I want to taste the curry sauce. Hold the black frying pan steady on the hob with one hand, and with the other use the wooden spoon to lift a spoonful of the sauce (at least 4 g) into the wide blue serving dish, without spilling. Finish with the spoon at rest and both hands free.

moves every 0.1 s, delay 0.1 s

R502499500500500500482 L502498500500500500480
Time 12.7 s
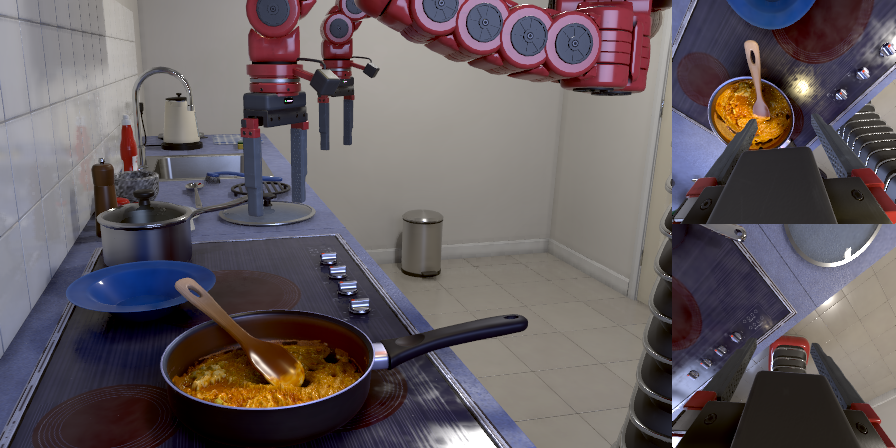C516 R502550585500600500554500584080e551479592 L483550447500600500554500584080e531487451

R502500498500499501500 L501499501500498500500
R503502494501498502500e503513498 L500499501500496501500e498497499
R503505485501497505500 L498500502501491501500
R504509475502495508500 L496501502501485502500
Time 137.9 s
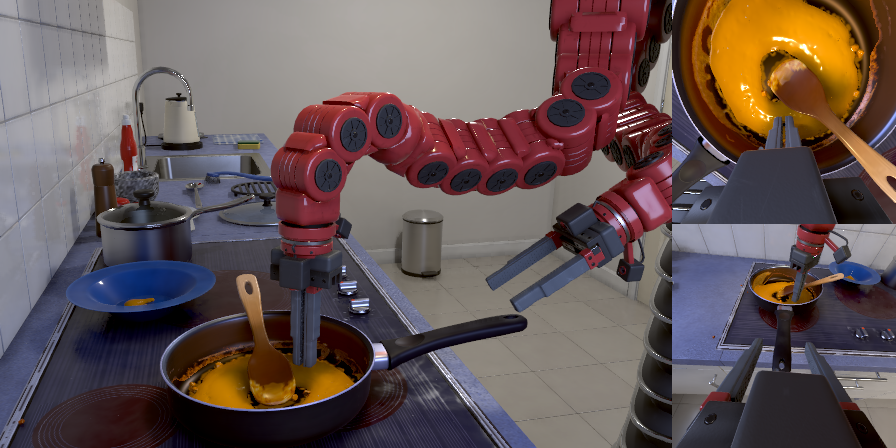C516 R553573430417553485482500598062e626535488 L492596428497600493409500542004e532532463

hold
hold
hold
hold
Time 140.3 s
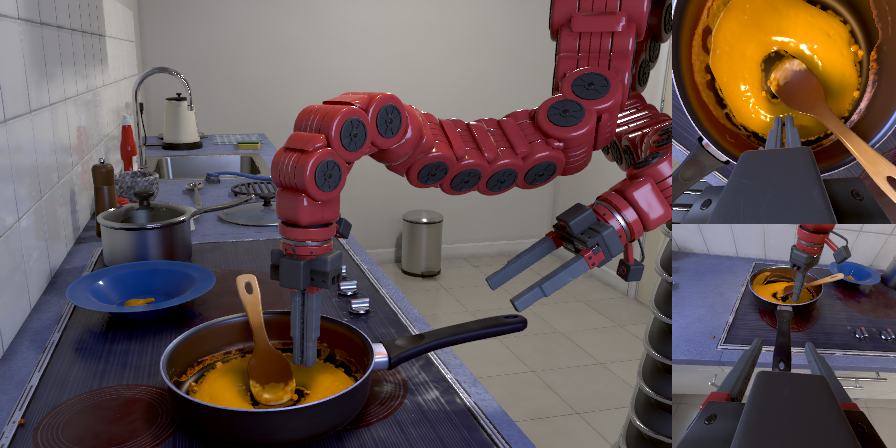C516 R553573430417553485482500598062e626535488 L492596428497600493409500542004e532532463

hold
hold
hold
hold
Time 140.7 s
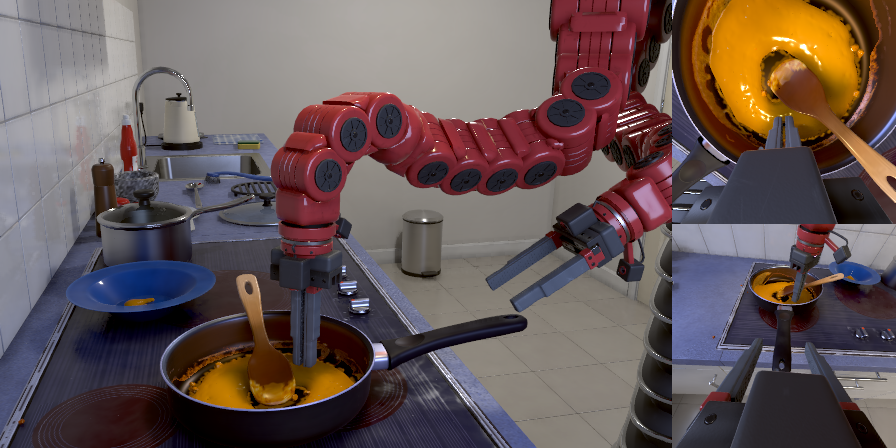C516 R553573430417553485482500598062e626535488 L492596428497600493409500542004e532532463

hold
hold
hold
hold
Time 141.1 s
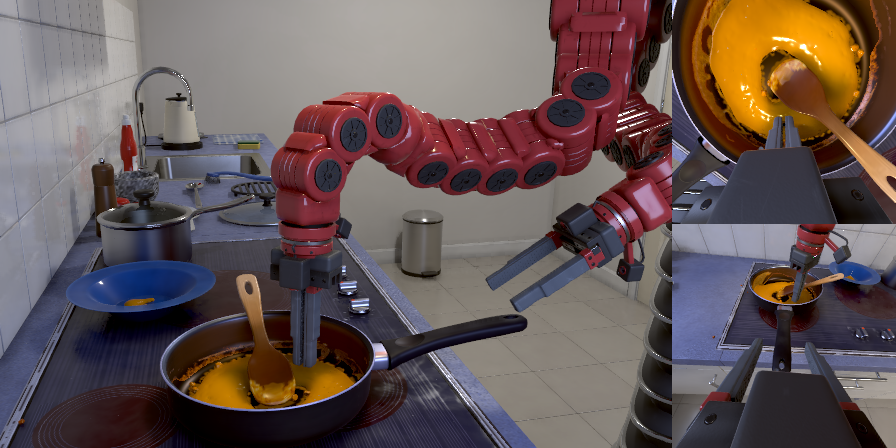C516 R553573430417553485482500598062e626535488 L492596428497600493409500542004e532532463

hold
hold
hold
hold
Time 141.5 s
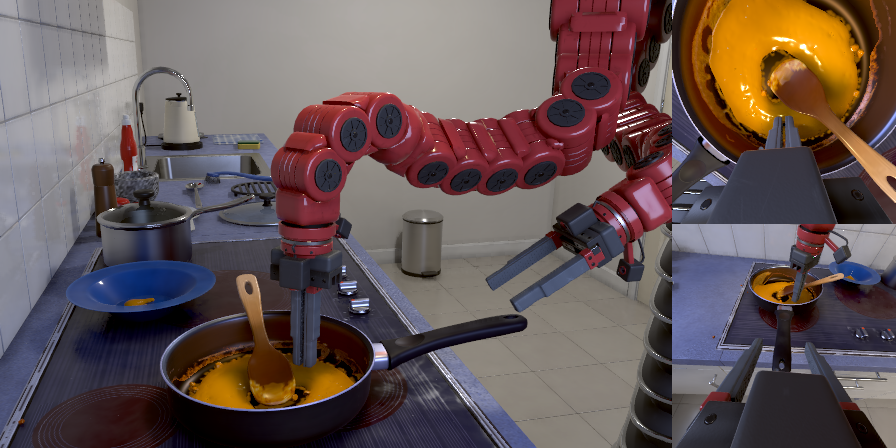C516 R553573430417553485482500598062e626535488 L492596428497600493409500542004e532532463

hold
hold
hold
hold
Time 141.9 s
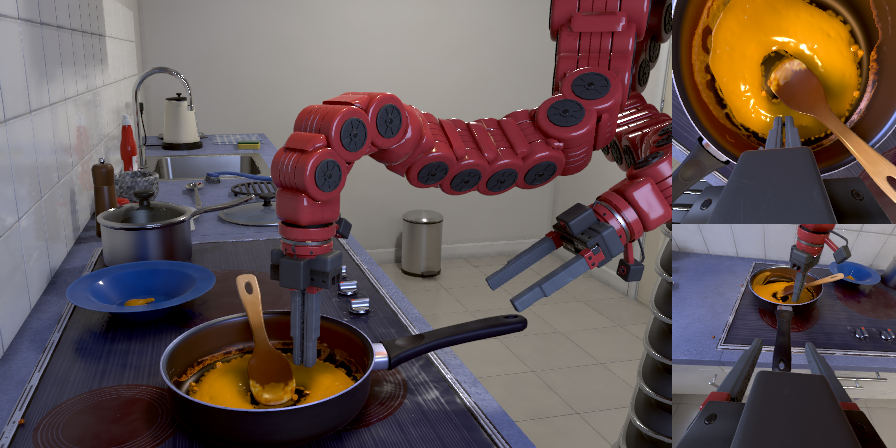C516 R553573430417553485482500598062e626535488 L492596428497600493409500542004e532532463

hold
hold
hold
hold
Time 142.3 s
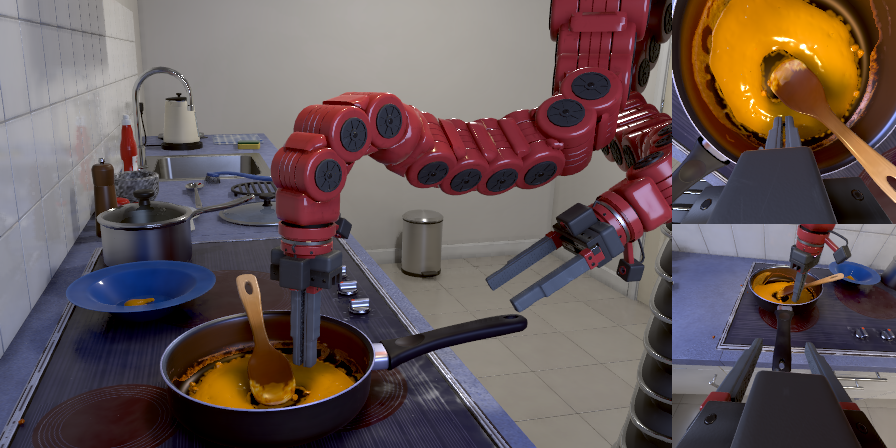C516 R553573430417553485482500598062e626535488 L492596428497600493409500542004e532532463

hold
hold
hold
hold
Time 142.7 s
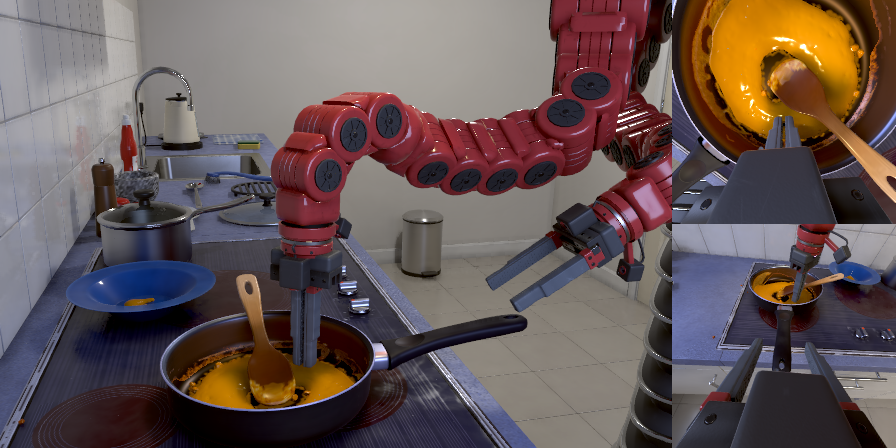C516 R553573430417553485482500598062e626535488 L492596428497600493409500542004e532532463

hold
hold
hold
hold
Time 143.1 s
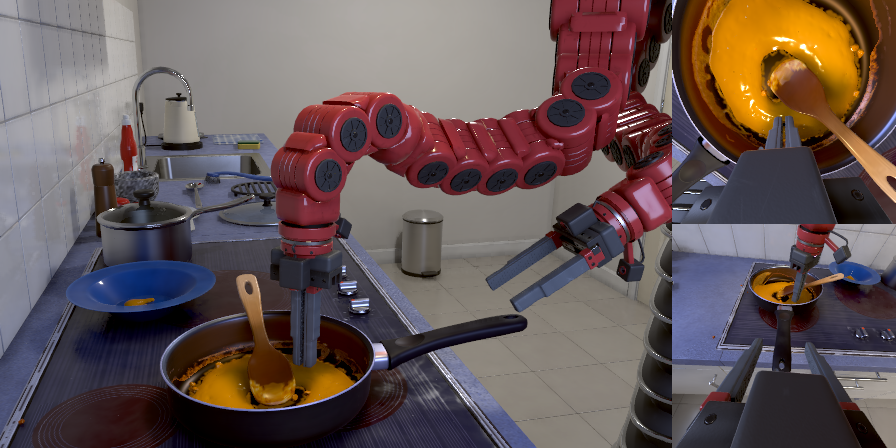C516 R553573430417553485482500598062e626535488 L492596428497600493409500542004e532532463

hold
hold
hold
L502498500500500500512
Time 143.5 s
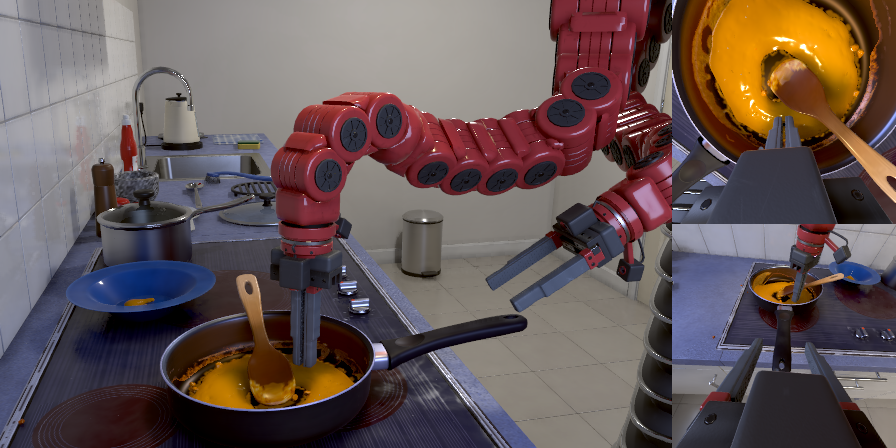C516 R553573430417553485482500598062e626535488 L492596428497600493409500542004e532532463

hold
hold
hold
hold
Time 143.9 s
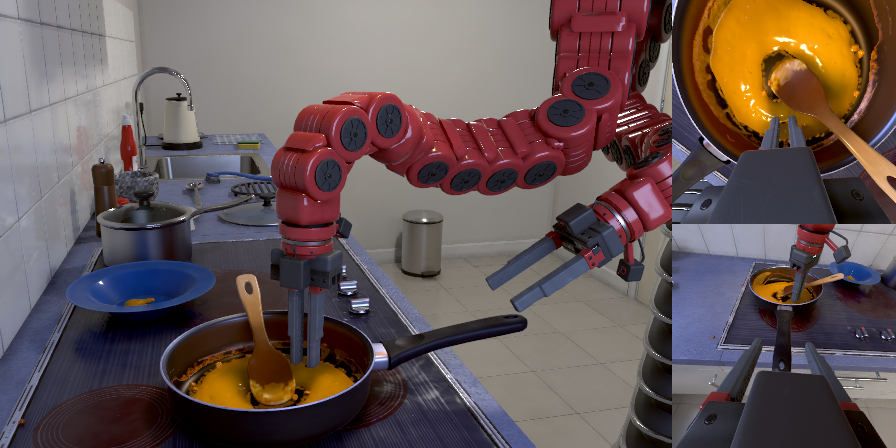C516 R553573430417553485482500598062e626535488 L492596427497600493409500542016e532532463

L502492499499500501500
L503483497498499501506
L508470491496498502500
L513461484493496503500
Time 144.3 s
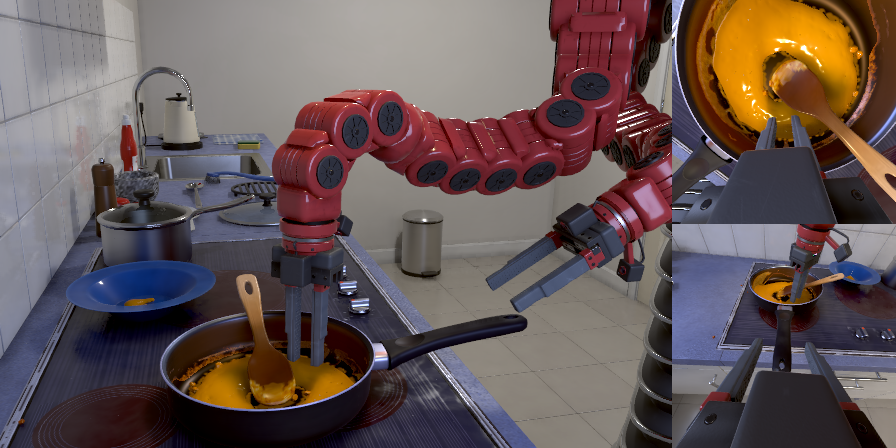C516 R553573430417553485482500598062e626535488 L492593427497600492409500541022e532531464

L524462473492495504500
L534469464491494503500
L545480455491493502500
L549488452492493502500
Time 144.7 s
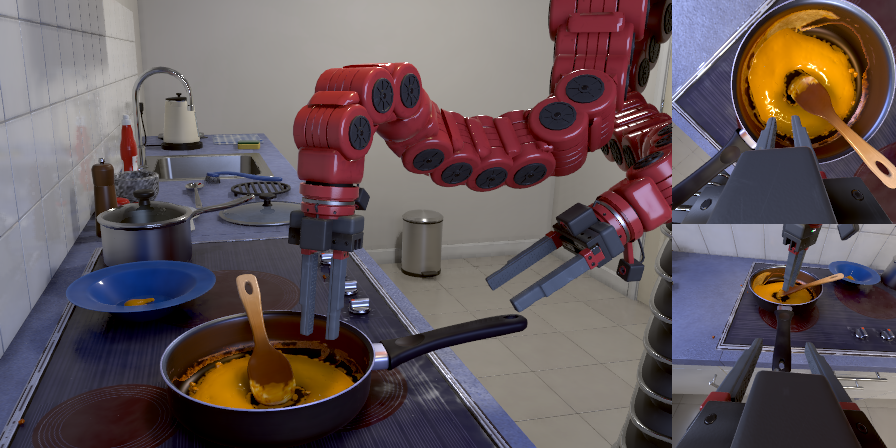C516 R553573430417553485483500598062e626535488 L498582419492598484407499537022e532528467

Re499499499 L552495451493493501500e517507481
Re499499499 L553503452495493501500e521509475
L554509454497493500500e524507473
Re499500499 L555513455498493500500e527509469
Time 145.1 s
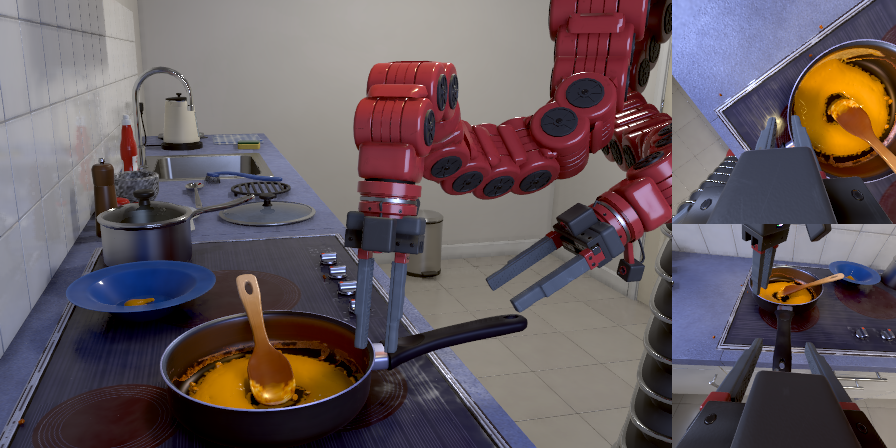C516 R553573430417553485482500598062e626535488 L517580401492597475404499528022e540531460

L554514456499493500500e529509467
Re499500499 L553514457499493500500e530511466
L545512464499494500500e527510470
L535509473499495500500
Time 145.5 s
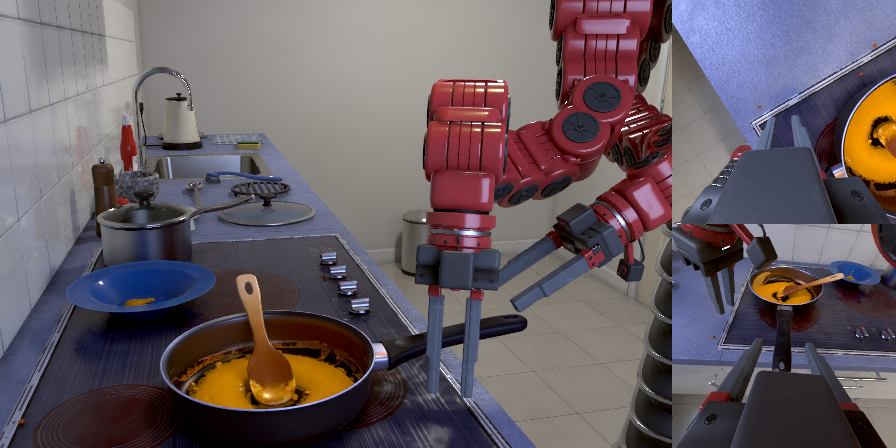C516 R553573430417553485482500598062e626536488 L535585386494596474402500520022e550534449

L520504485
hold
L503499499
hold
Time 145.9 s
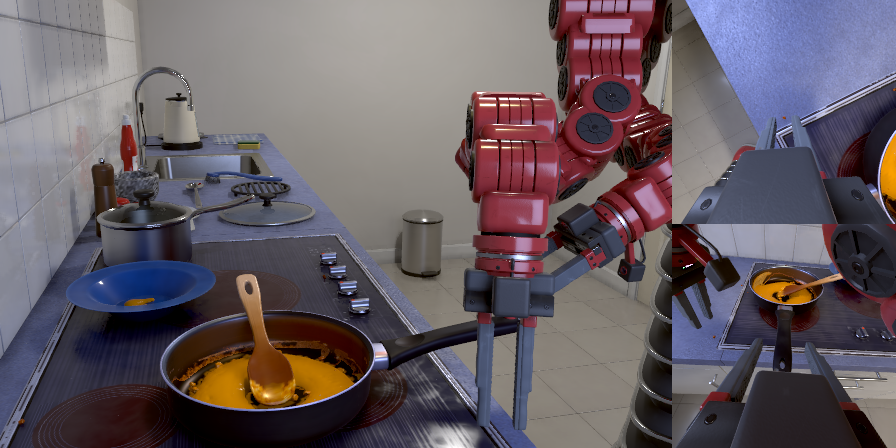C516 R553573430417553485482500598062e626536488 L542587380495596473401500517022e553535445

hold
hold
hold
hold
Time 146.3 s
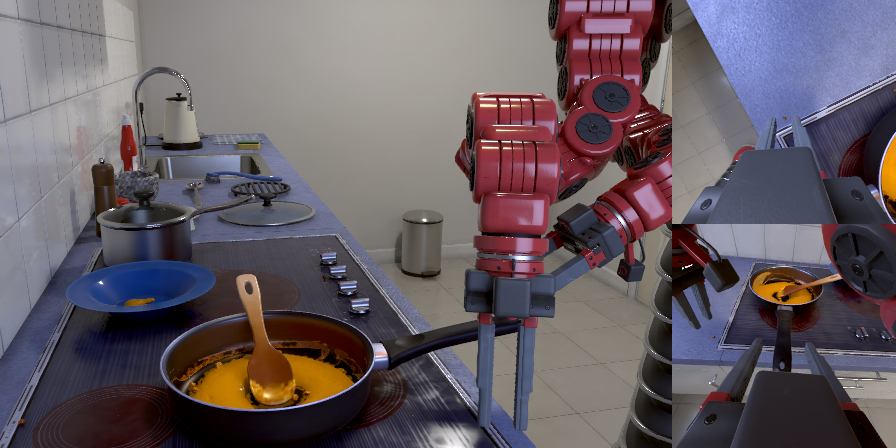C516 R553573430417553485482500598062e626536488 L542587380495596473401500517022e553535445

hold
hold
hold
hold
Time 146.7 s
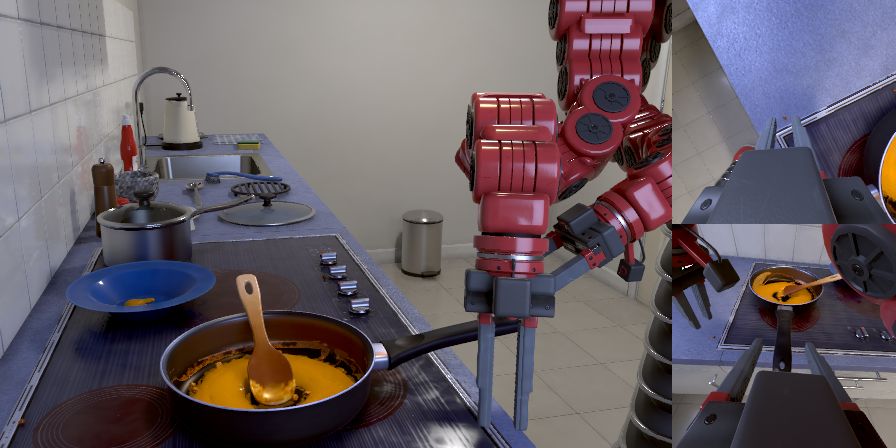C516 R553573430417553485482500598062e626536488 L542587380495596473401500517022e553535446

L501505500
L501513500
L502524500
L502530499
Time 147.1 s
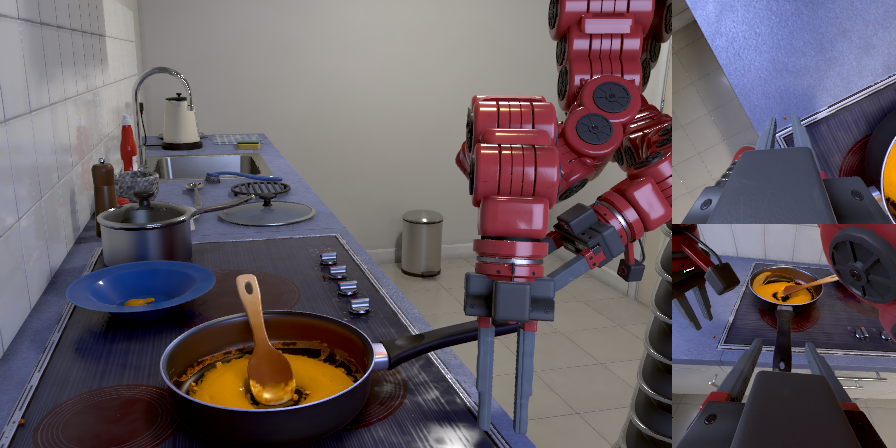C516 R553573430417553485482500598062e626536488 L542589380495596473401500517022e553536445

L502529499
L501524501
L500516501
L500510501
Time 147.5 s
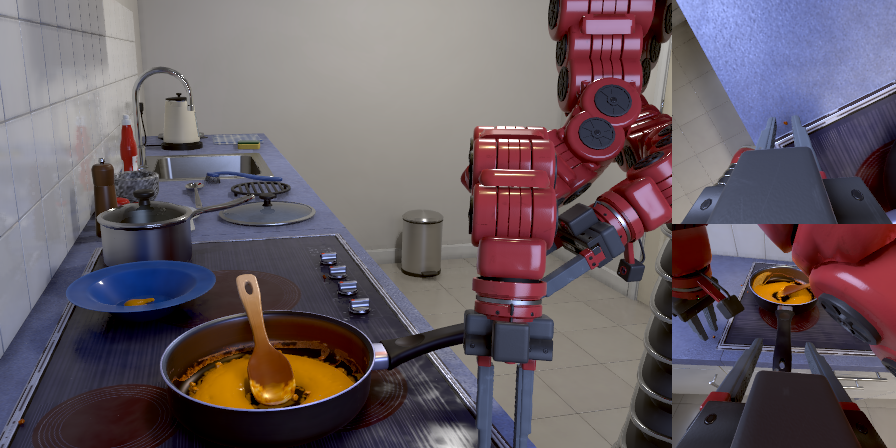C516 R553573430417553485482500598062e626536488 L542600380496596473401500517022e556543446

L501505501
hold
L502501501500500500485
hold
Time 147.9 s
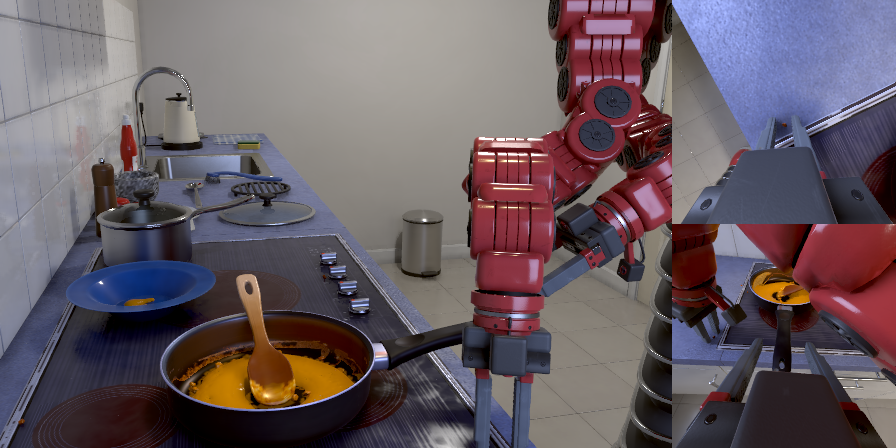C516 R553573430417553485482500598062e626536488 L542601380495596472401500517022e556544446

hold
hold
L500500500
L500494501
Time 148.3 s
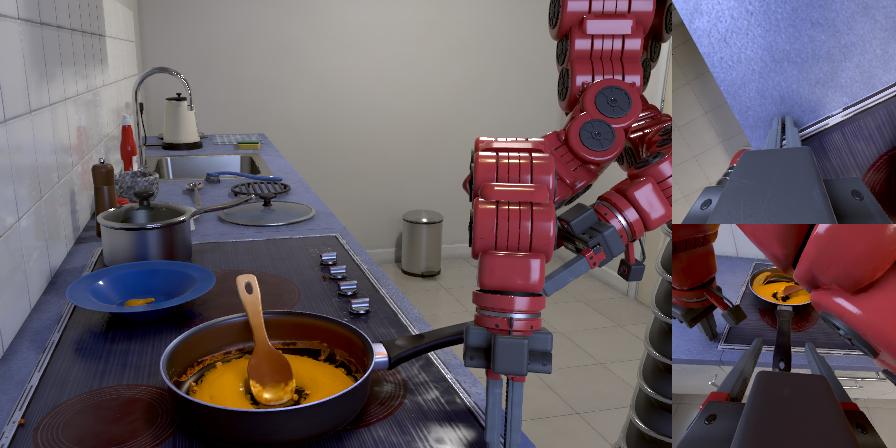C516 R553573430417553485482500598062e626536487 L542601380495596473401500517004e556544446

L499486501
L498472503
L494462507
L484458515500501500500
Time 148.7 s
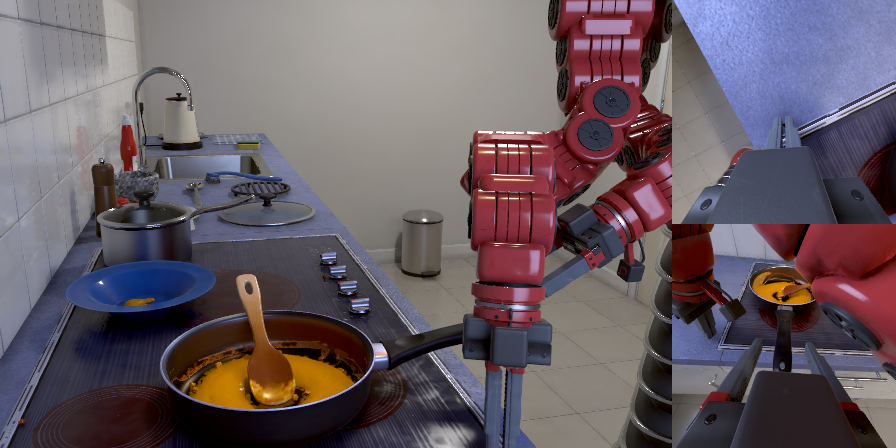C516 R553573430417553485483500598062e626536488 L541596380495596473401500517004e554540447

Re499499499 L474460524500503500500e477474515
L464464530500504500500
L458469536501504499500
L455476540502503499500
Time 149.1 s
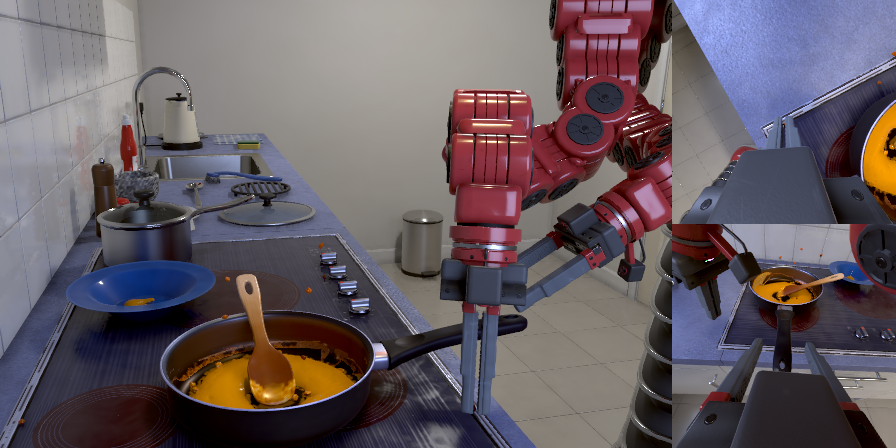C516 R553573430417553485483500598062e626536488 L533584388494596472402499520004e545532454

L454484543503503499500
L453492544504503499500
L453497544504503499500
L453501544505502499500
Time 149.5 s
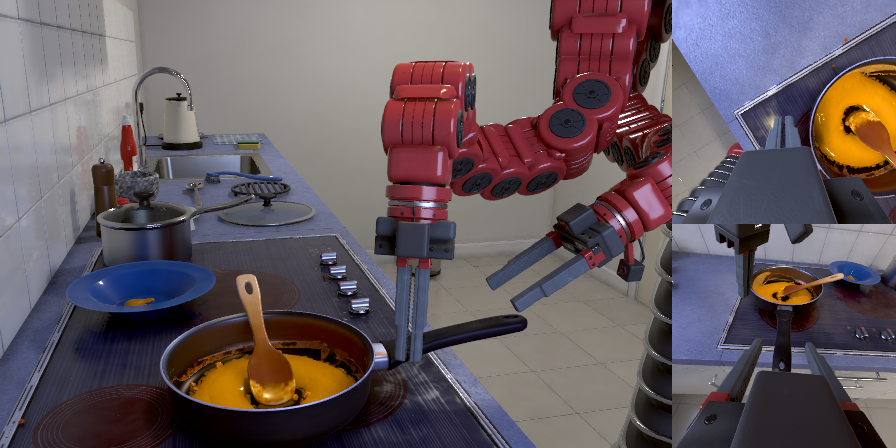C516 R553573430417553485482500598062e626536488 L517579402494597476403500523004e537529462

L455505542506502499500
L460514538507501498500
L467524533509501498500
L478533524510500498500
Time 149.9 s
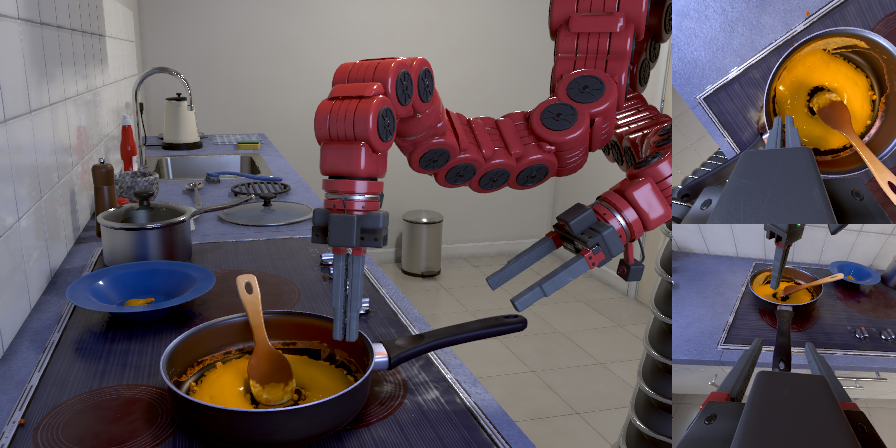C516 R553573430417553485482500598062e626536488 L501582415496598482403501525004e532528464

L488536515511500499500
L496531507510500499500e509507470
L501523503508500500500e510504474
L502512501e509500483
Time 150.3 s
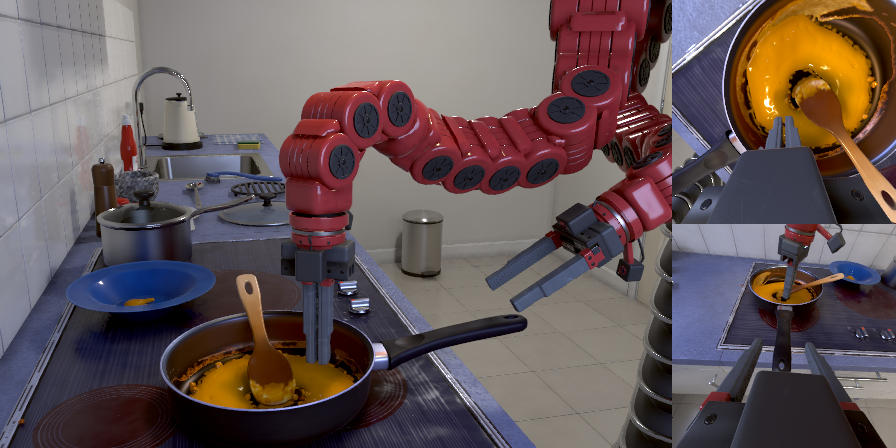C516 R553573430417554485482500598062e626536488 L496594421500600493403502525004e534530456

hold
hold
hold
hold
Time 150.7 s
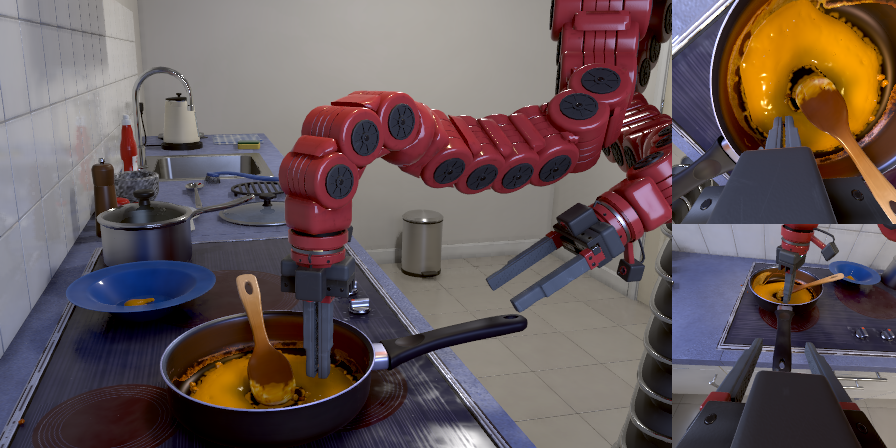C516 R553573430417553485482500598062e626536488 L496596421499600496403500525004e535530454

hold
hold
hold
hold
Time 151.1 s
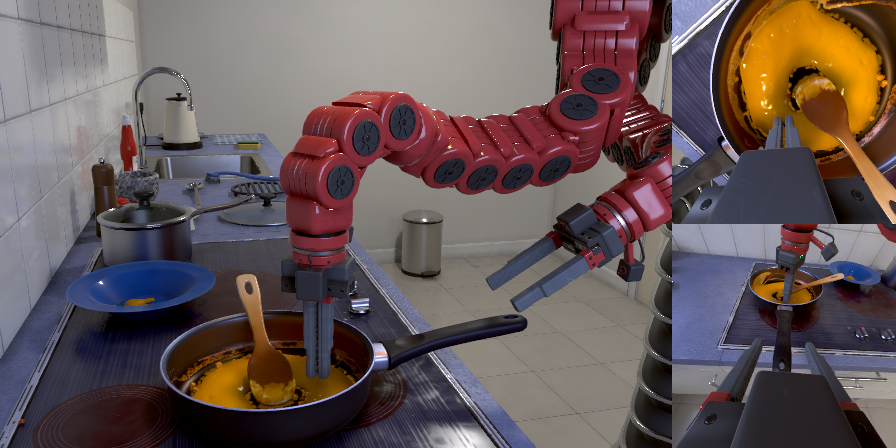C516 R553573430417553485482500598062e626536488 L496596421499600496403500525004e535531454

hold
hold
hold
hold
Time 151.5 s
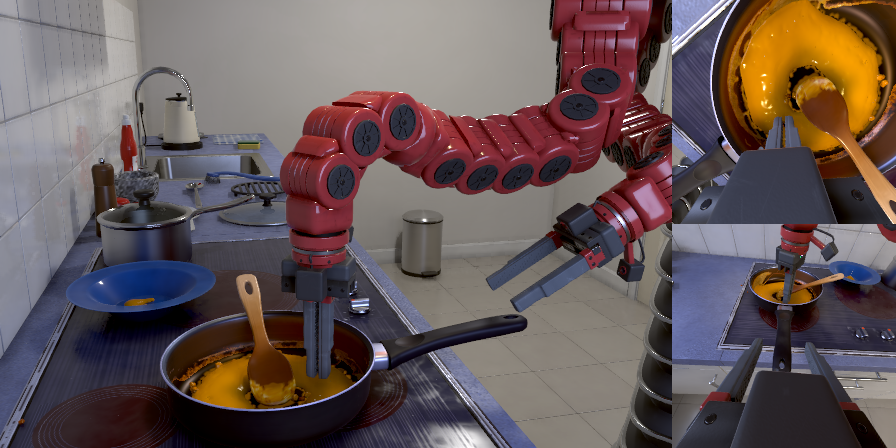C516 R553573430417553485482500598062e626536488 L496596421499600496403500525004e535531454

hold
hold
hold
hold
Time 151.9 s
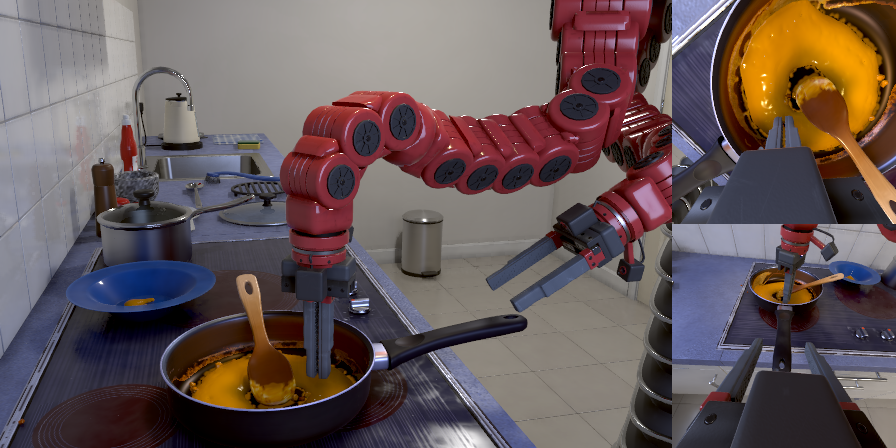C516 R553573430417553485482500598062e626536488 L496596421499600496403500525004e535531454

hold
hold
hold
hold
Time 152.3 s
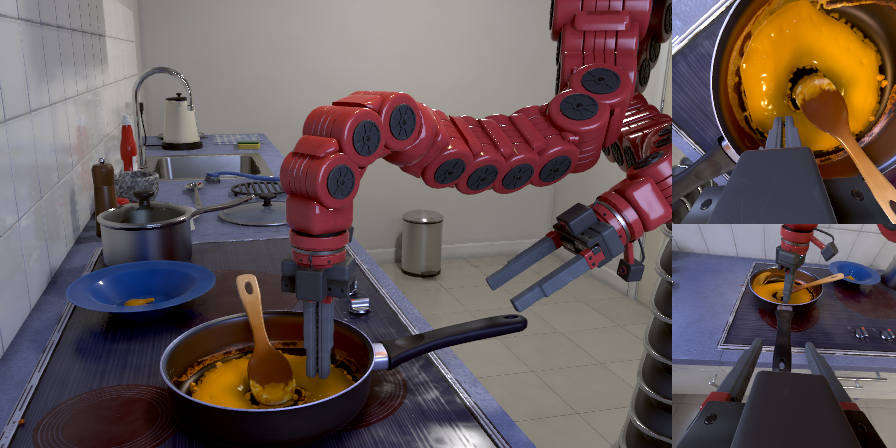C516 R553573430417553485482500598062e626536488 L496596421499600496403500525004e535531454

hold
hold
hold
hold
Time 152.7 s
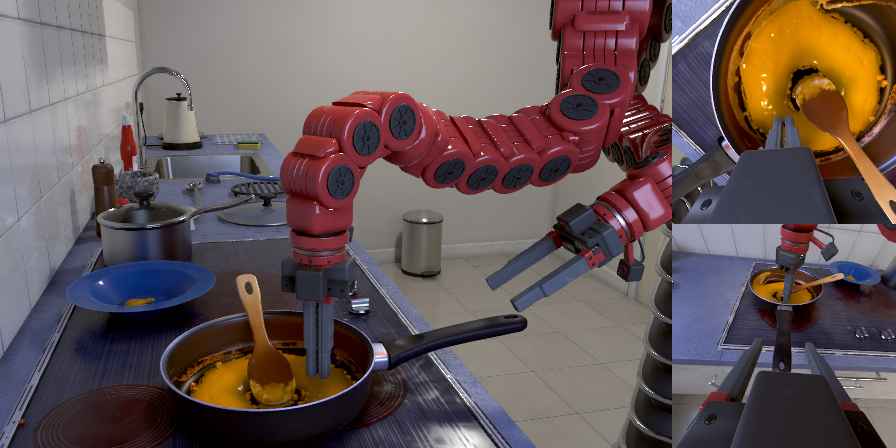C516 R553573430417553485482500598062e626536488 L496596421499600496403500525004e535531454

hold
hold
hold
hold
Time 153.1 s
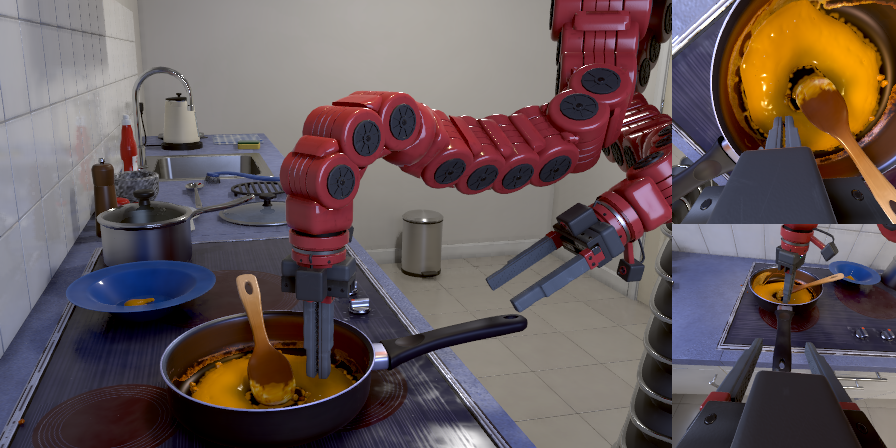C516 R553573430417553485482500598062e626536488 L496596421499600496403500525004e535531454

hold
hold
hold
hold
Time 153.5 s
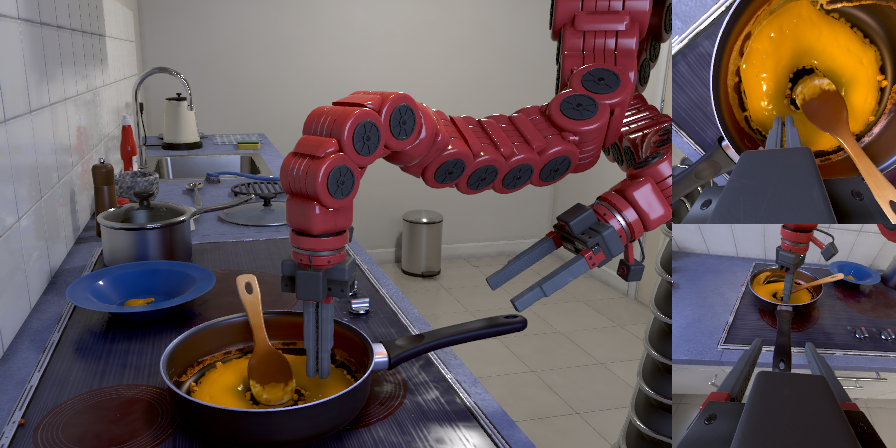C516 R553573430417553485482500598062e626536488 L496596421499600496403500525004e535531454

hold
hold
hold
hold
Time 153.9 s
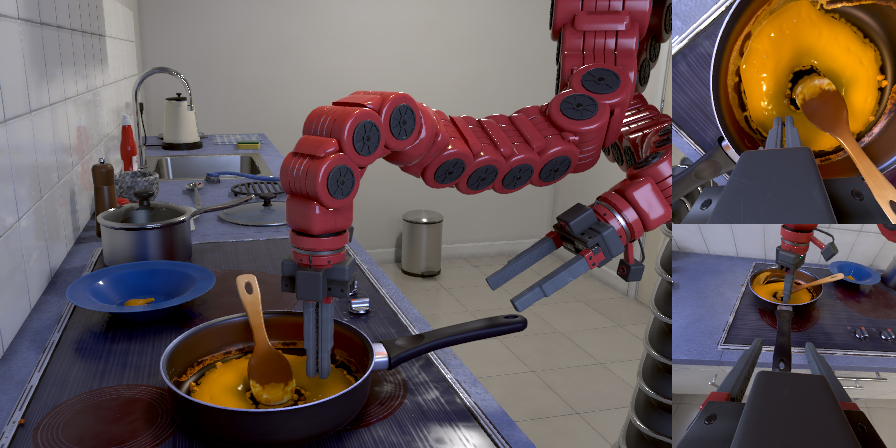C516 R553573430417553485482500598062e626536488 L496596421499600496403500525004e535531454

hold
hold
hold
hold
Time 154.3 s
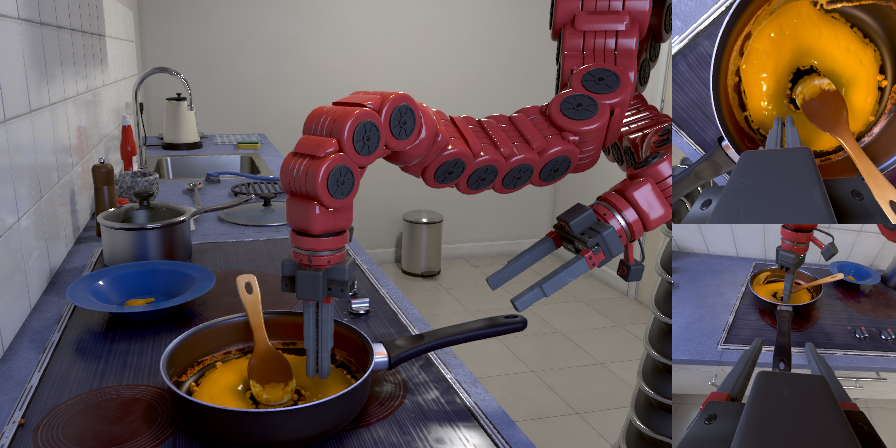C516 R553573430417553485482500598062e626536488 L496596421499600496403500525004e535531454

hold
hold
hold
hold
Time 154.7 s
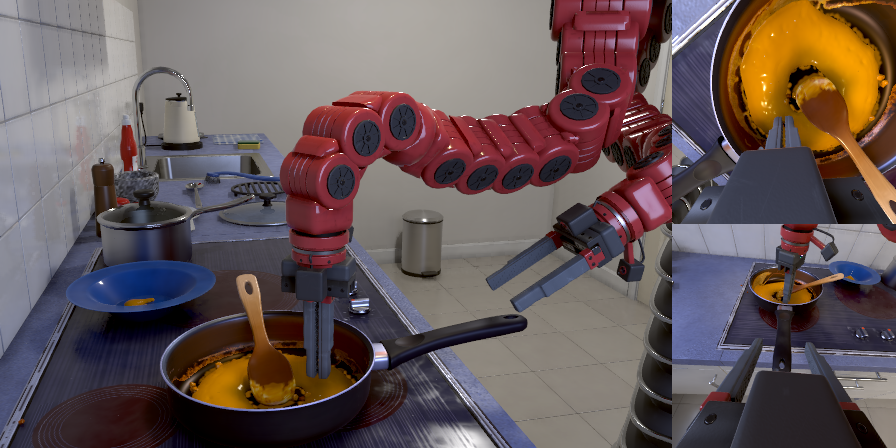C516 R553573430417553485482500598062e626536488 L496596421499600496403500525004e535531454

hold
hold
hold
hold
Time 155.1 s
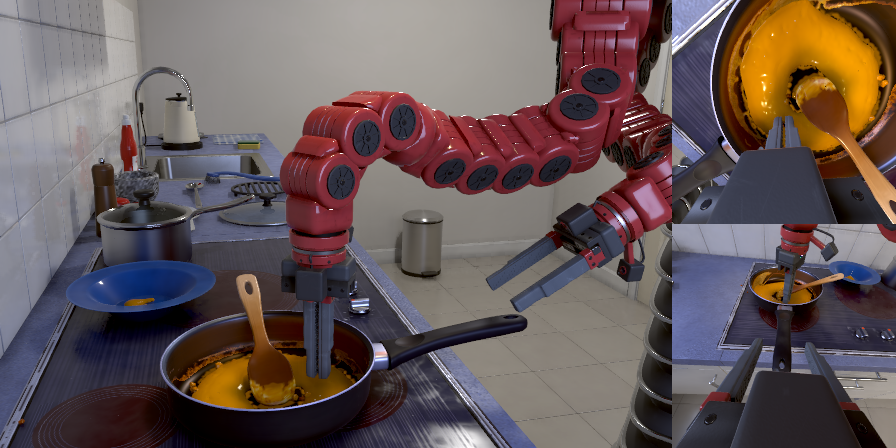C516 R553573430417553485482500598062e626536488 L496596421499600496403500525004e535531454

L502499501500500500512
hold
hold
hold
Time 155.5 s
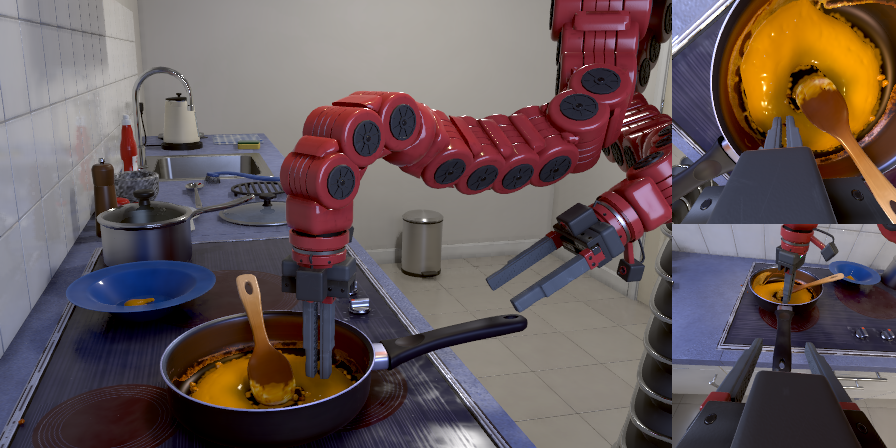C516 R553573430417553485482500598062e626536488 L496596421499600496403500525016e535531454

L501498500
L501494500498501501500
L500487500496501501500
L498474501491502503500e492496528
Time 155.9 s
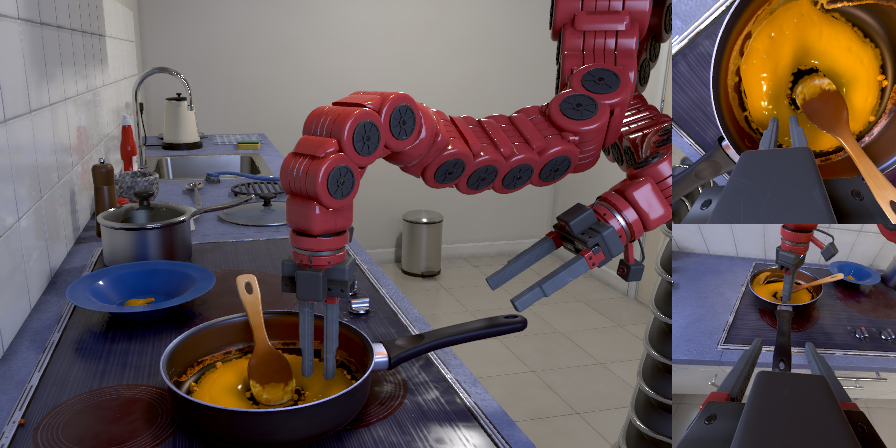C516 R553573430417553485482500598062e626536488 L496595420499600495403500526016e535530456

L497463501486503504540e487496544
L496456504482504505540e483497557
L496453505480504506540e483498559
L495455508480505505540
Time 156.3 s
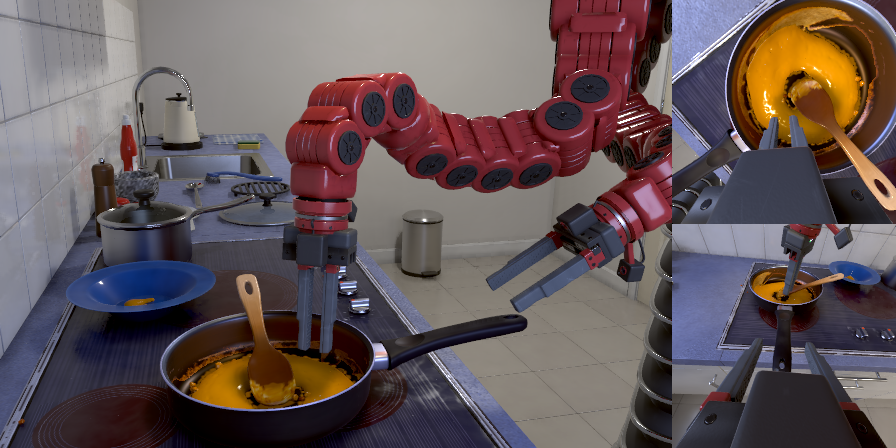C516 R553573430417553485483500598062e626536488 L495585421494598483404499528021e532529468

L493456509480505505540
L494463508482504504530
L495471507486503504500
L498482504491501502500
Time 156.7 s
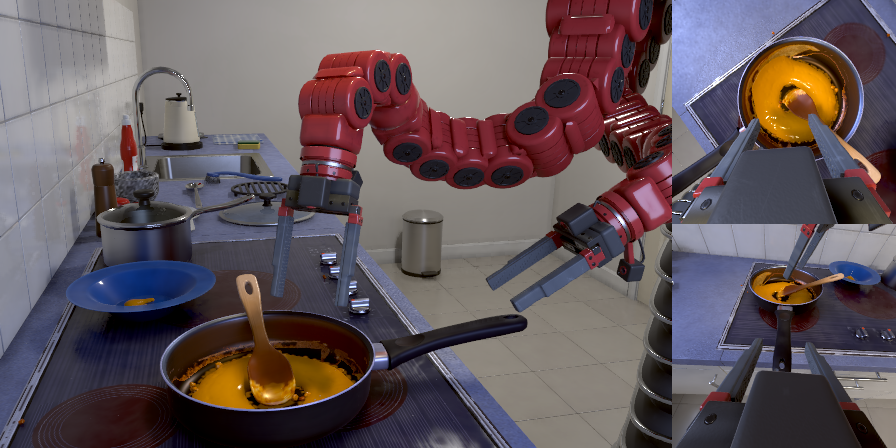C516 R553573430417553485482500598062e626536487 L493570424485591461406499534080e528528489

L499490502495501501500
hold
hold
hold
